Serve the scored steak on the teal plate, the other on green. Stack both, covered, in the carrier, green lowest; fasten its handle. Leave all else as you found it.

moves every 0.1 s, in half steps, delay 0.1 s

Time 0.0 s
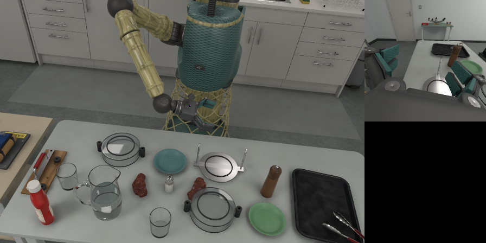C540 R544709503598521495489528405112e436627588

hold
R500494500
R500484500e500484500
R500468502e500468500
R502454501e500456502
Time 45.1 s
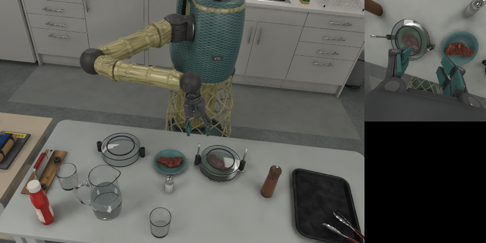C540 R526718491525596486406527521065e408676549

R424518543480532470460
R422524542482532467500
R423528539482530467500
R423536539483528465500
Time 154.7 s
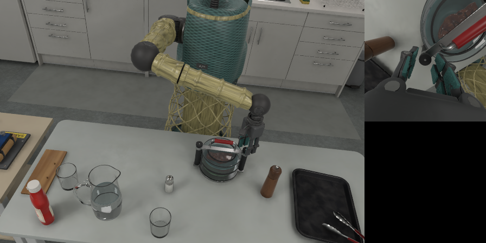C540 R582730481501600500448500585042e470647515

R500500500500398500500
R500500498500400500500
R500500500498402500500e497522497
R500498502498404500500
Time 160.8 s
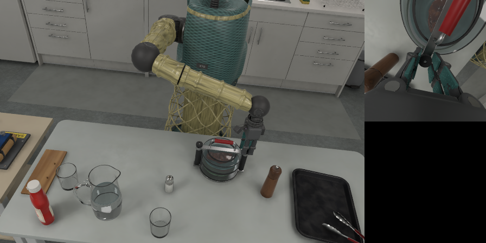C540 R583733481501600500499500600026e470648515

hold
hold
R500496500
R500474500
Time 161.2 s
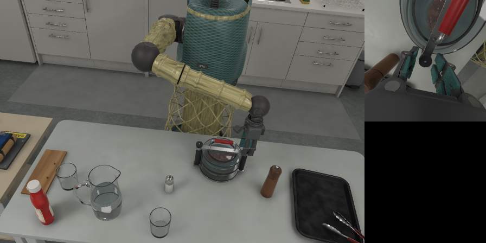C540 R583733481501600500500500600042e470648515

R500446502
R498424507
R493414514500500500540
R482412529500500500540e473454517
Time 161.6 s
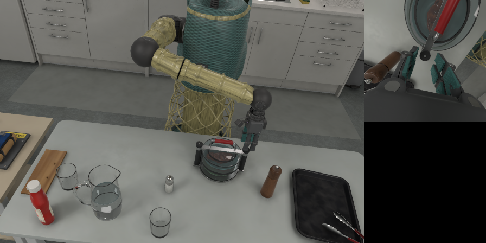C540 R582723481501600500501500600042e469642516

R475418543500500500540e463458519
R474434543500500502540
R480454536502500501529
R491478521
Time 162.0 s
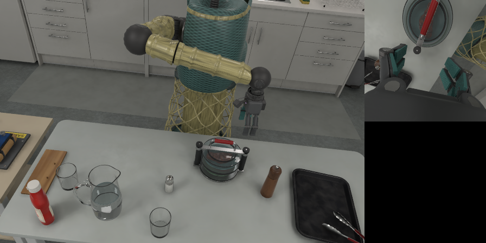C540 R578705489501600499501501600097e462631521

R497494505500500500500
hold
R500500500
hold
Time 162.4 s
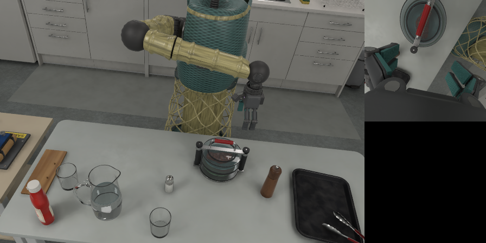C540 R576702492501600499500501600112e461629522

hold
hold
hold
hold
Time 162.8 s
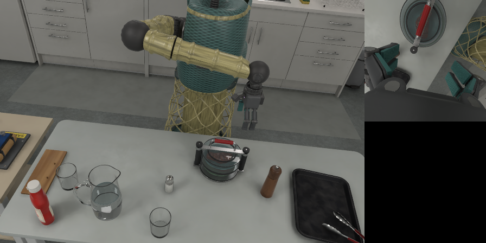C540 R576702492501600500500500600112e461629522

hold
hold
hold
hold
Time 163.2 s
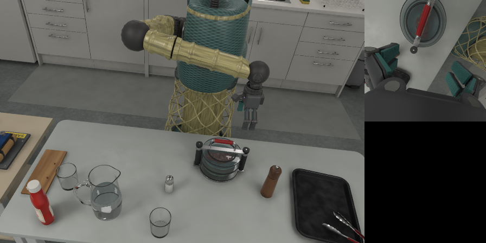C540 R576702492501600500500500600112e461629522

done
